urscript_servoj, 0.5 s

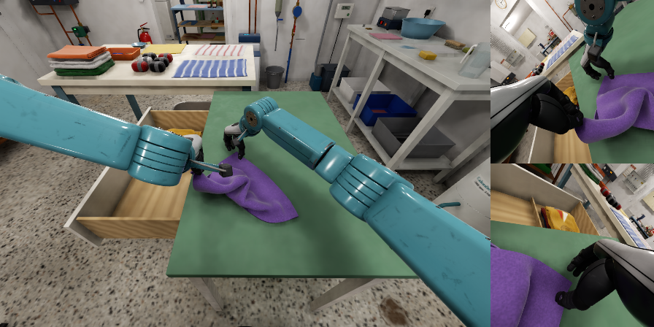R joints 78 -1 -60 48 51 -58 5, 667 36 851, 0 0 -100, 79 61 0, 43, tips 15 18 124, 21 75 125, 4 75 125. L joints 123 30 -117 129 49 -81 114, 498 118 947, 17 2 -99, -98 -13 -17, 0, tips 15 -40 124, 21 -46 124, 6 -50 125. Torso joints 241. Base. Head 0 46. Camera 176 0 1296, 70 0 -72, 0 -100 0
servoj([1.3664, -0.0257, -1.0514, 0.8368, 0.8822, -1.0183, 0.0797]) # right
rq_move(142) # right
set_thumb([0.015, 0.018, 0.124]) # right
set_index([0.021, 0.075, 0.125]) # right
set_middle([0.004, 0.075, 0.125]) # right
servoj([2.1440, 0.5318, -2.0442, 2.2494, 0.8630, -1.4194, 1.9929]) # left
rq_move(255) # left
set_thumb([0.015, -0.040, 0.124]) # left
set_index([0.021, -0.046, 0.124]) # left
set_middle([0.006, -0.050, 0.125]) # left
set_torso([0.241])
set_base([0.000, 0.000, 0.0000])
set_head([0.0017, 0.8004])

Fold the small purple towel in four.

servoj([1.3613, -0.0347, -1.0511, 0.8154, 0.8844, -1.0039, 0.0642]) # right
set_index([0.021, 0.076, 0.125]) # right
set_thumb([0.019, -0.068, 0.111]) # left
set_index([0.018, -0.029, 0.116]) # left
set_middle([0.005, -0.040, 0.120]) # left
set_base([0.000, 0.000, -0.0001])
set_head([-0.0008, 0.7995])
